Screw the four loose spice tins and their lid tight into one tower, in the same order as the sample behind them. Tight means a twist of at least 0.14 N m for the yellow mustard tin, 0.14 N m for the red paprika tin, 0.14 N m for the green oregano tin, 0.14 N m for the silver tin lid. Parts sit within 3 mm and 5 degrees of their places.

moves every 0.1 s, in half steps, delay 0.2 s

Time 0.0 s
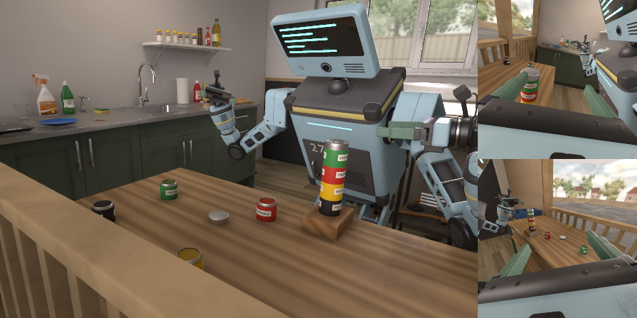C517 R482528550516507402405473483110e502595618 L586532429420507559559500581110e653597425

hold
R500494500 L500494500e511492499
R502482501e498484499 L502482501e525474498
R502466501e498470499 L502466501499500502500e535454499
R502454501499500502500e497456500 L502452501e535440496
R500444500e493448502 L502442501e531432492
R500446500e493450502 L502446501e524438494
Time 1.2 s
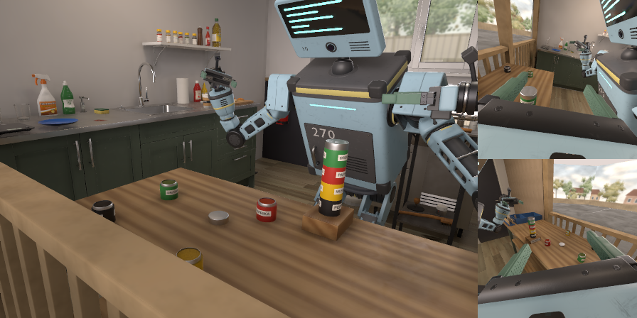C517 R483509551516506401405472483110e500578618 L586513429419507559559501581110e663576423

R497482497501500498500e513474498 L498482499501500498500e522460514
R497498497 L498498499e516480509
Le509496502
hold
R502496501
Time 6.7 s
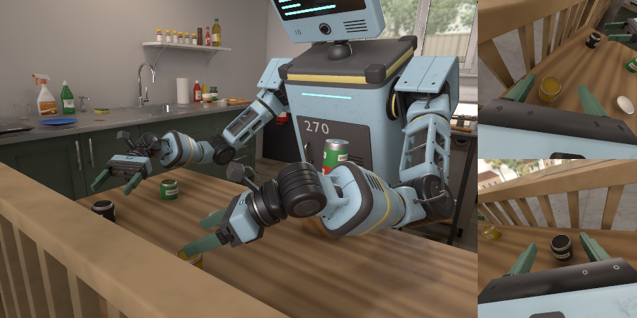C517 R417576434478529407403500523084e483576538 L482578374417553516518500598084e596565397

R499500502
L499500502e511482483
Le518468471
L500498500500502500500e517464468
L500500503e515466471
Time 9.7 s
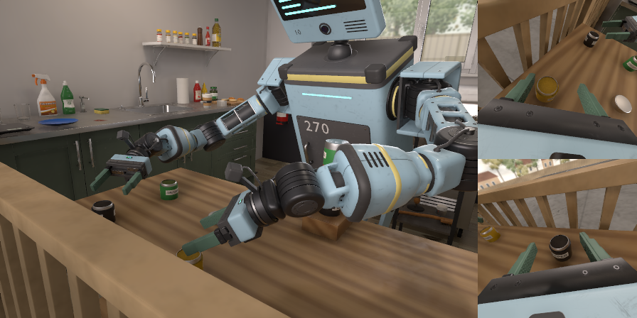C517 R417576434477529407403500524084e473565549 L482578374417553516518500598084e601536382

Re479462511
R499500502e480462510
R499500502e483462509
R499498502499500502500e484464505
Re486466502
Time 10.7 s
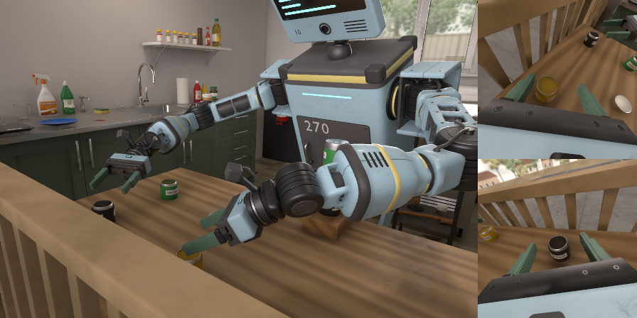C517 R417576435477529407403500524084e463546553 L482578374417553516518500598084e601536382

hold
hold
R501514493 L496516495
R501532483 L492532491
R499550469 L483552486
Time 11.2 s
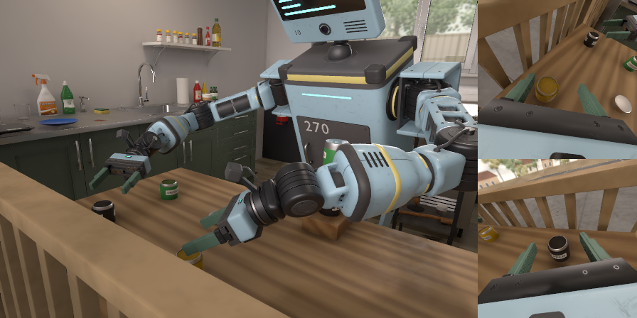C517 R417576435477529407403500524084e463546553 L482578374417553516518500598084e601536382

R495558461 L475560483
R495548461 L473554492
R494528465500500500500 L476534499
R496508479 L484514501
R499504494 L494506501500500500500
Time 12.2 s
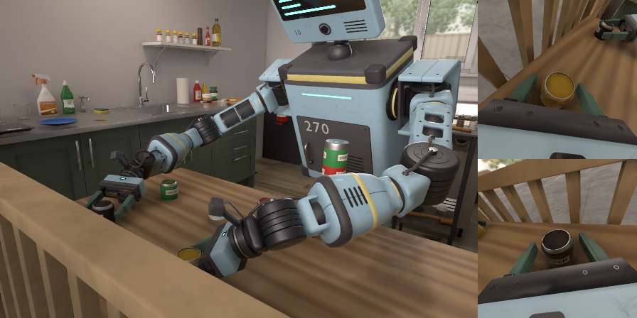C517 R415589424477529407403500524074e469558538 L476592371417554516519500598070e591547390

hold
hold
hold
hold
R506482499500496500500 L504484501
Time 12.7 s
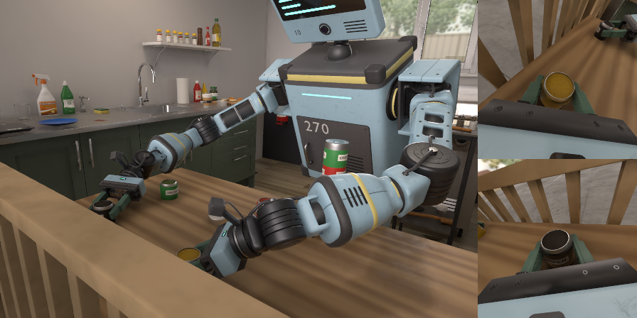C517 R415589424477529407403500524052e469558538 L476592371417554516519500598053e591547390

R515462497500492500500 L512466504500502500500
R546452490500486500500 L527450521500504500500
R581458484500482500500 L546452541500508500500e559456463
R606468478500480500500 L560460559500508500500e571452461
R615476476500478500500 L568474573500508500500
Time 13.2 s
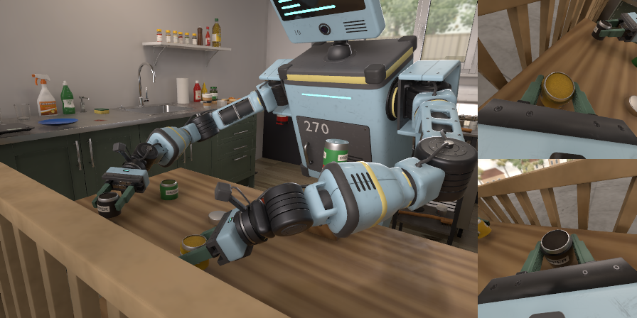C517 R422582423484530406401500516052e467554541 L480585374417554517520500598053e595543386

R618490475500478500500 L570484580500508500500
R618492475500478500500 L568480578500506500500
R621500475501478498500 L568482576498506499500
R621506475500478500500e496484479 L562482571498506499500
R618514475500478500500e501490473 L547488554500506500500
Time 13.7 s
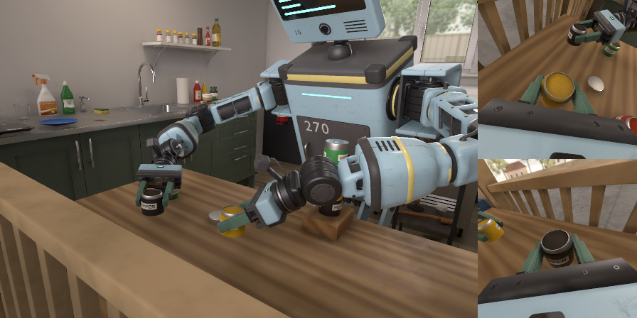C517 R454577416503529404400500496052e464548544 L497578394418553522526500596053e613530378

R614522477500478500500e505498468 L530492536
R603530479500480500500e510514467 L515496517
R586540484500484500500e518532474
R553538491500490500500e521546489
R521536499
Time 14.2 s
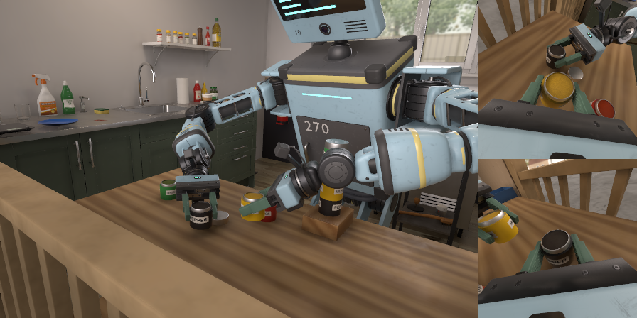C517 R484583410522529407403500477052e465546537 L506576405419553525529500596053e621524376

R503530502
R502522501
R502522501 L498502499
hold
hold
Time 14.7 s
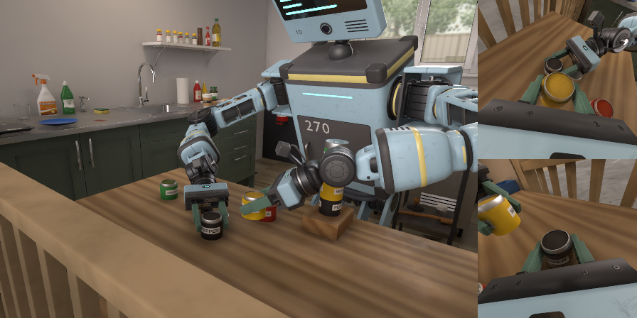C517 R488588409524532408403501476052e467550534 L507575405419553525530500596053e621524376

hold
hold
hold
hold
hold
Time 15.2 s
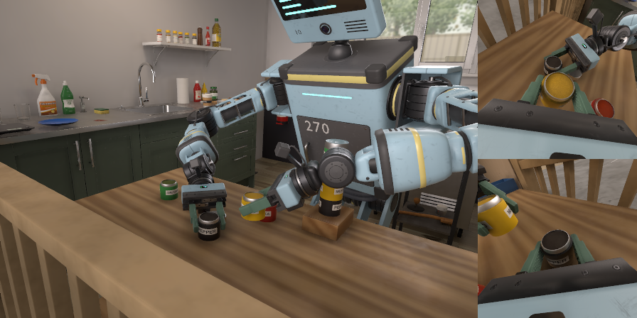C517 R486588409523533409403501475052e467550533 L506576405419553525530500596053e621524376

hold
hold
L497500498
hold
L497500498
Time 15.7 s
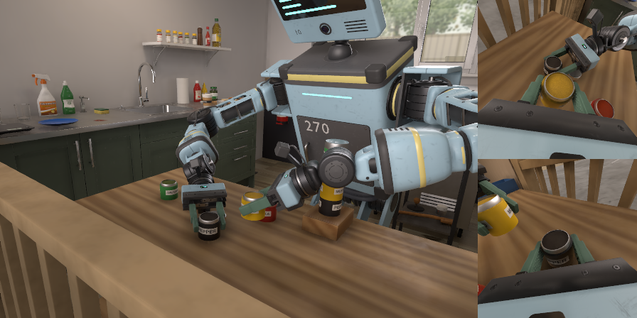C517 R486588409523533408403500475052e467550533 L506575405419553525530500596053e621524376

hold
hold
R516504502491496498500 L501500486
R521488496491494498500 L506502466
R529478472491494495500 L512500446501498498500
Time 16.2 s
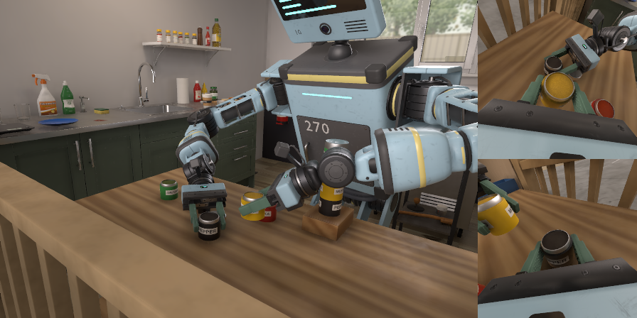C517 R486588409524533409403500475052e467551534 L506575405419553525530500596053e621524376

R533474442492492497500 L517498429
R537486423496490499500 L520500419500498500500
R539498417497490500500 L519502421499496502500
R535512426498492499500 L514500437
R527522442498494499500 L509500459500498500500
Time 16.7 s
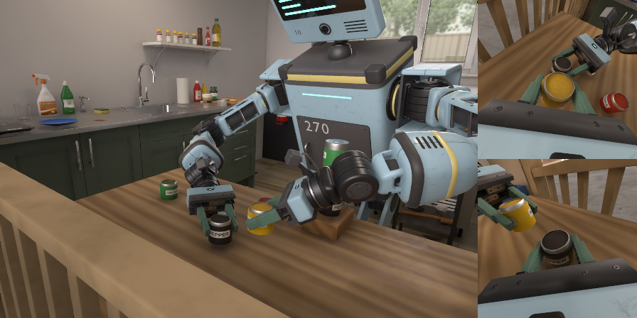C517 R495584396532527409406500467052e474558525 L510575387419554523528500596053e628528376

R515528468 L506502479
R504528488 L502502494
R501522498
R502524501500500500500
hold
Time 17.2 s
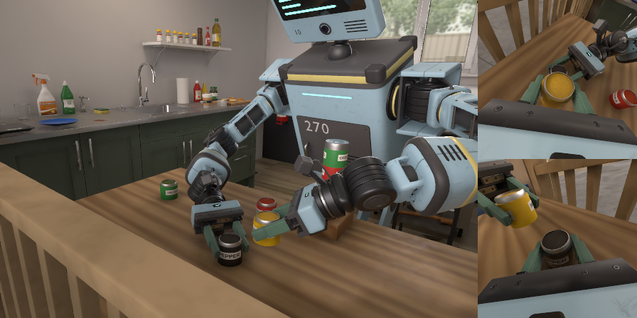C517 R499588386535526410407500464052e485564511 L513575380418553522526500597053e631530377

R500524503
hold
hold
hold
R503522502
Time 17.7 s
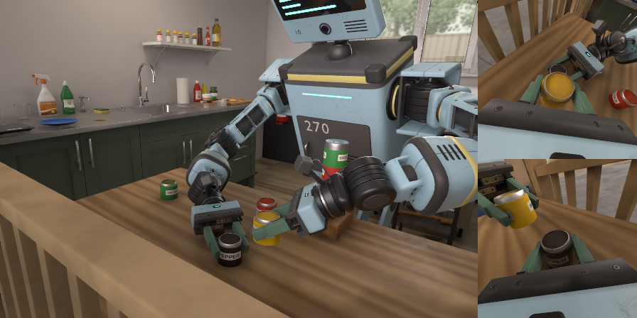C517 R499588386535525410407500464052e486565511 L513576380418554522526500597053e631530377

R505520504
R505518504
hold
hold
R504520501509498505500
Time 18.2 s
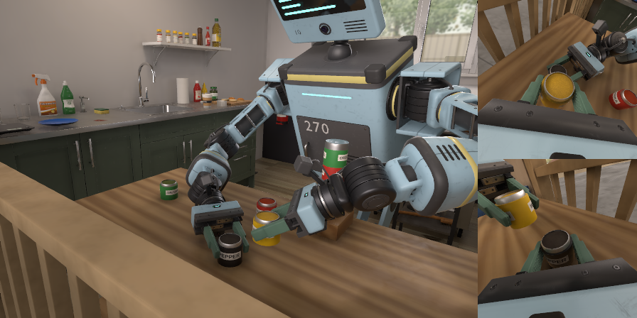C517 R499588386535524409407500464052e486565511 L512576380419554522526500597053e631530377

R502522501514500505500 L498500499
R502522501512500504500
hold
R502522501508498503500
hold
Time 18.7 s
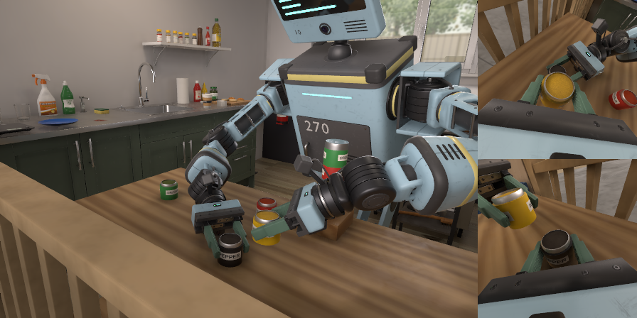C517 R499588385534528410406500465052e484563511 L512575380418554522526500597053e630530377

hold
L482502504
L460504512
L434504522
L420508524e422498505
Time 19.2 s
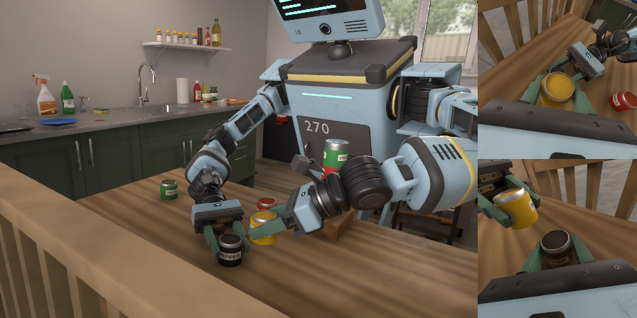C517 R499588385534529411407500464052e484562510 L510575381418553522526500596053e629530377

L433518521e433502508
L459524514e457510507
L482524504e481512505
L496520499e493510502
L500508497502500501500e499504502
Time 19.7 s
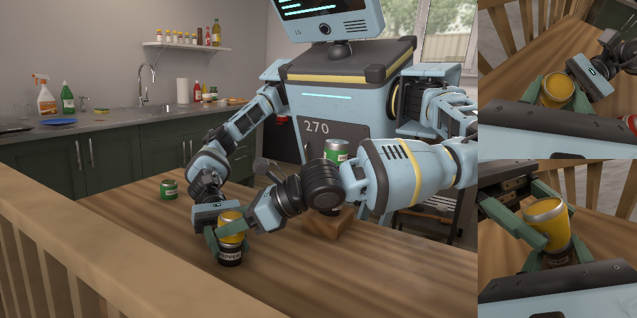C517 R499588385534528411407500464052e484562510 L494579386419554522526500596053e613531378

Le500504500
hold
hold
L500502497
hold
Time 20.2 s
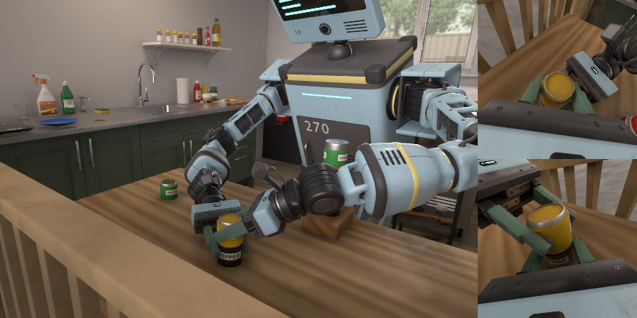C517 R499589385535529411407500464052e484562510 L494581386418553522526500596053e612533378

hold
hold
L498502499500500500527
hold
R502520501
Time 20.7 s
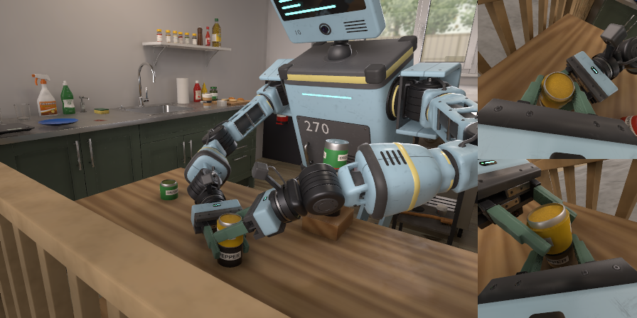C517 R499589385535529411407500464052e484562510 L494581386418553522526500596053e612533378

hold
hold
R502518501 L501502498500498490500
L501504498500496474500
L503504500500490457500
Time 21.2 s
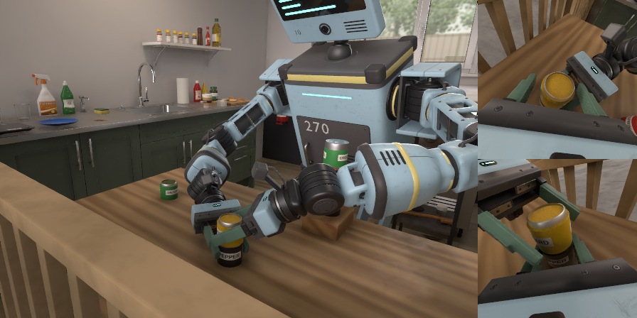C517 R499589385535529411407500464052e484562510 L494581386419554522526500597080e612533378

L505504496502482446500
L508500493506470437500
L511498493510456432500
L511496493513440431500
L509494495513428434500
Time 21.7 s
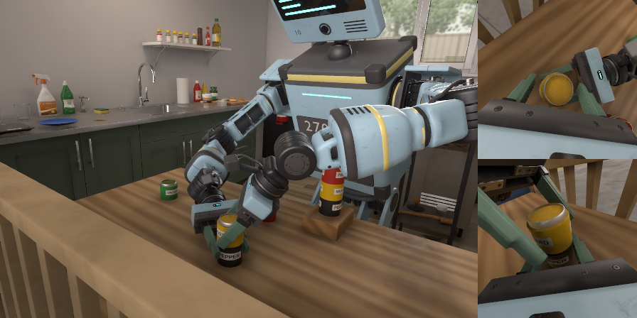C517 R499589385534529411407500464052e484562510 L496580386447583514505486599080e600516381

L509494495510416442500
L508494496505408448500
L507496498501400460500e435482554
L506496499498396470500
L504498498498394483500
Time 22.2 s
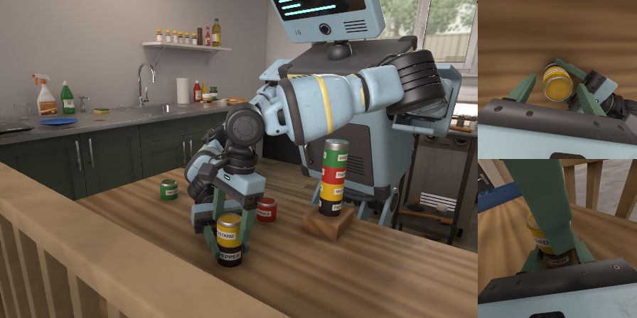C517 R499589385535529411407500464052e484562510 L498578385491600503430492571080e578505394

L501502498501394493500
L500504497500392497500
L500504497498394499500
L498502499498408499500
L498500499498428499500e500502500
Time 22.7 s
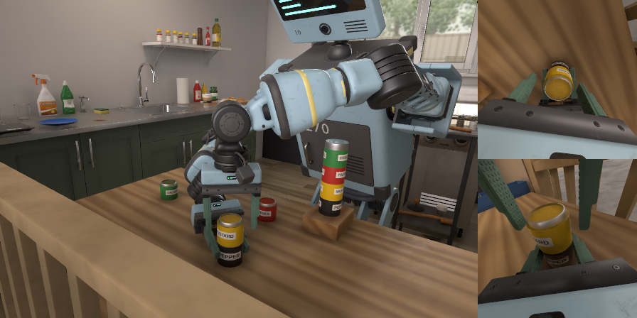C517 R499589385535529411407500464052e484562510 L498577385500600500402500480080e570503400

L498500499500456500500
L501502498500482500500
hold
hold
L497500498500502500482
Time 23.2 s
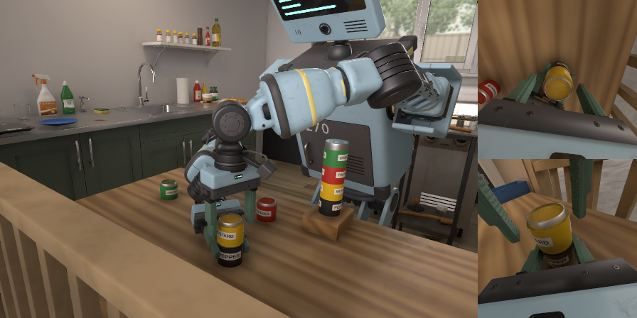C517 R499589385535529411407500464052e484562510 L499577385500600500421500439080e570502401

L497500498500500500461
hold
hold
hold
L498502499500506500500
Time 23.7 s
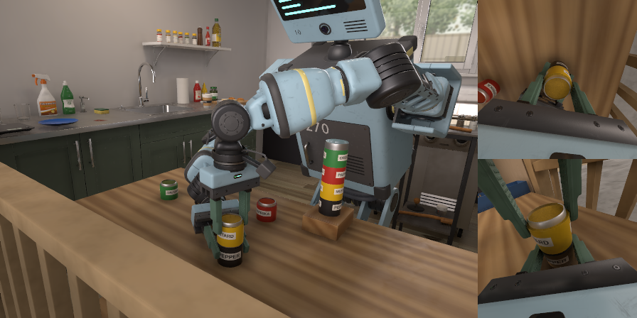C517 R499589385535529411407500464052e484562510 L498577385500600500421500439053e570502401

L498502499500524500500
L498502499502548501500
L498502499502578501500
L498502499502600501500
L500502500503610502500
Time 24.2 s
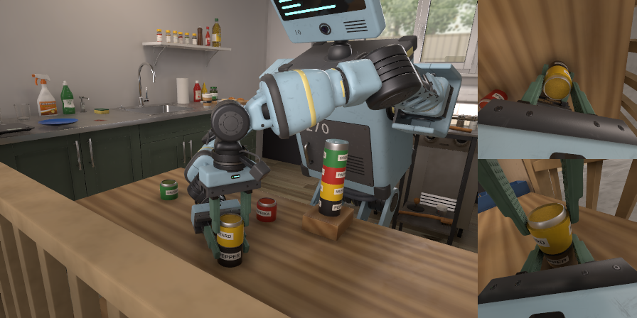C517 R499589385534529411407500464052e484562510 L498577385500600500408500461052e570503401

L500500500504612501500
L500500500504612501500
R500518503 L500500500504612501500
L500500500504612501500e501502498
L500500500504612501500
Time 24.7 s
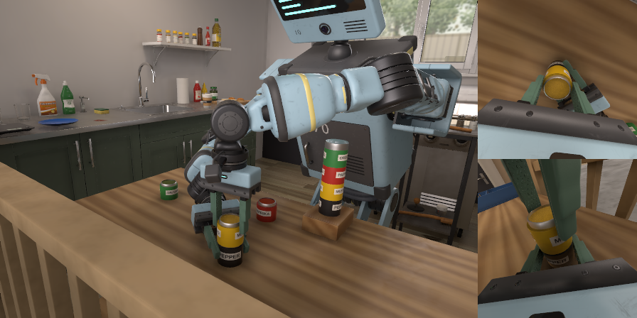C517 R499589385534530411407500464052e484562510 L498577385500600499419500558052e571506399

L498500499503612500500
L498500499504612501500
L500500500504612501500
L501500498504612501500
L500500497506612499500
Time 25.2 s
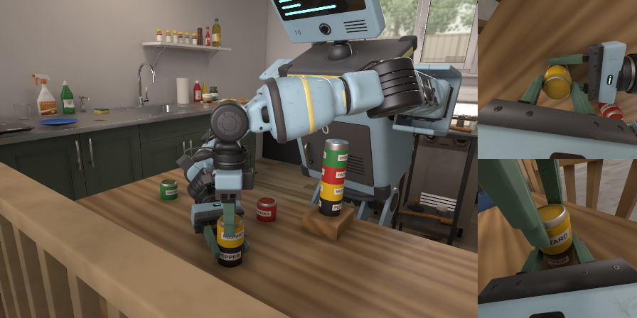C517 R499589385535530411407500464052e484561510 L498577385500600499509501600052e571508398

L500500497506612499500
L501500498504610498500
L500500497504612498500
L500498497504612498500
L500498497502612497500e496502505
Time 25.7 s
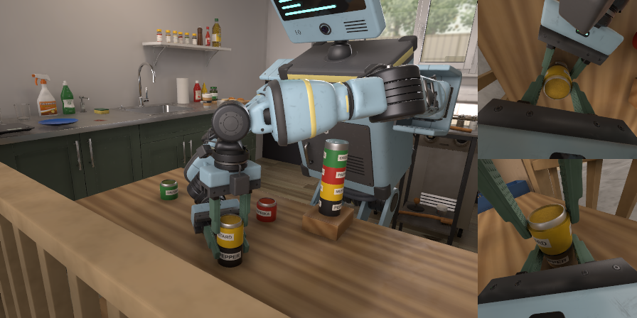C517 R499589385535530411407501464052e484561510 L498578385499600499591502542052e573511397

L500498497501612498500
L500498497500612497500
L498498496500612497500
L498498496500608497500
L498498496498588499500
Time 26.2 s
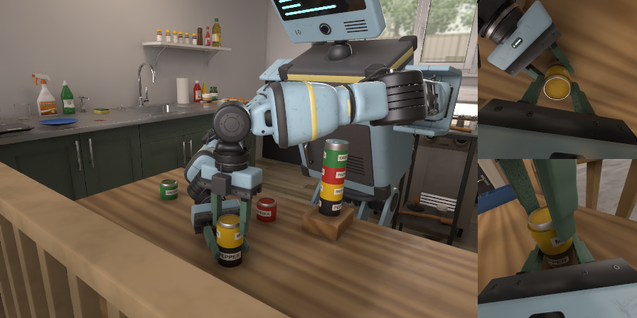C517 R499589385535529411407501464052e484562510 L498578385499600500582501443052e574512396

L498498496498564499500
L496496495498534499500
L495496496498512499500
hold
hold
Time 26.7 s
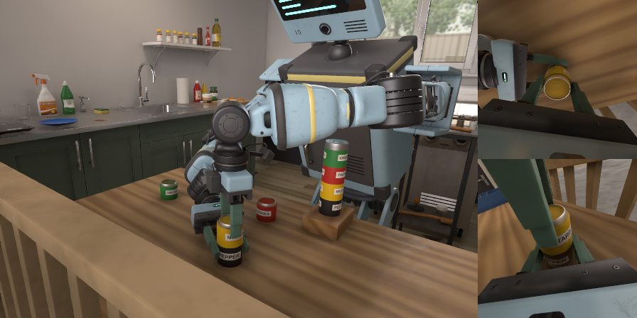C517 R499589385534529411407501464052e484562510 L498578385500600501535501406052e573514396

L498500499500500500500
hold
hold
hold
L498500499500500500500
